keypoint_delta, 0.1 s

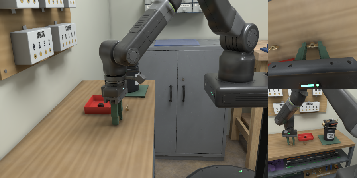R -64 354 812, 0 100 0, -25 0 -97, 31. Camera 370, -1 30 96, 100 3 0

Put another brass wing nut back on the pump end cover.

R500496500492500470508500529
